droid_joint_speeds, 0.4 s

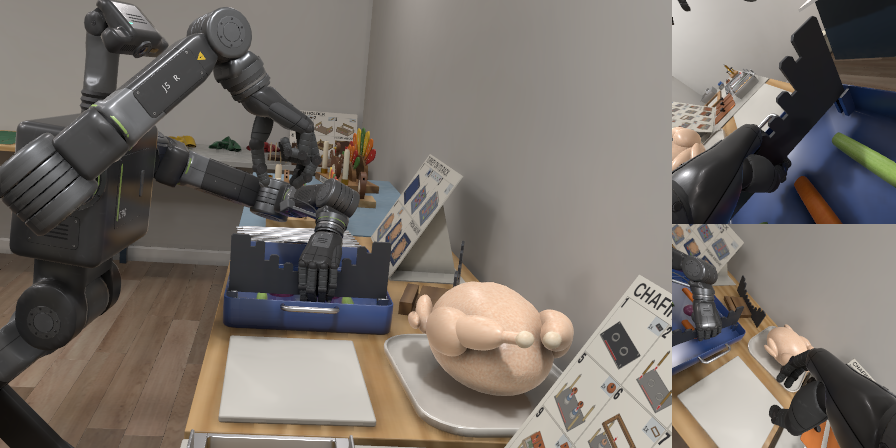R joints 113 67 -64 107 99 -93 19, 421 -293 1182, 0 1 -100, 90 43 0, 32, tips 15 23 124, 24 70 125, 7 70 125, -10 41 66, -22 39 59. L joints 72 29 -66 93 98 -71 -41, 447 3 897, -3 -8 -100, 14 99 -8, 0, tips 13 -54 119, 18 -57 126, 5 -40 117, -12 -45 119, -28 -54 108. Torso joints 253. Base. Camera 574 -1347 1349, -6 98 -21, 99 8 8

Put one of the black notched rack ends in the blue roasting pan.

[0.00, 0.00, 0.00, 0.00, 0.00, 0.00, 0.00, 0.66, 0.000, 0.000, 0.000, 0.000, 0.000, 0.000, 0.000, 0.000, 0.000, 0.000, 0.000, 0.000, 0.000, 0.000, 0.000, -0.02, -0.01, -0.01, -0.01, -0.01, 0.01, -0.01, 1.00, 0.000, 0.000, 0.000, 0.000, 0.000, 0.000, 0.000, 0.000, 0.000, 0.000, 0.000, 0.000, 0.000, 0.000, 0.000, 0.000, 0.000, 0.000, 0.000]
